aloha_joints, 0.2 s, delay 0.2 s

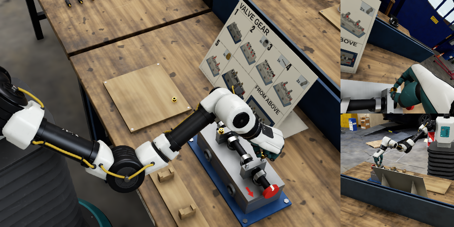R joints 38 35 78 13 -84 27, 555 -540 156, 0 0 -100, 79 -62 0, 2, tips 16 35 124, 16 58 126, 7 45 63, -11 43 56, -22 42 51. Torso joints 401. Base. Camera -108 -947 1197, 40 50 -76, 78 -63 0
[0.660, 0.612, 1.353, 0.227, -1.458, 0.465, 0.02, 0.016, 0.035, 0.124, 0.016, 0.058, 0.126, 0.007, 0.045, 0.063, -0.011, 0.043, 0.056, -0.022, 0.042, 0.051, 0.401, 0.000, 0.000, 0.000]

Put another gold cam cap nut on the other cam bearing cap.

[0.651, 0.609, 1.340, 0.224, -1.437, 0.466, 0.00, 0.017, 0.047, 0.121, 0.018, 0.045, 0.121, 0.007, 0.045, 0.063, -0.011, 0.044, 0.055, -0.022, 0.042, 0.051, 0.401, 0.000, 0.000, 0.000]
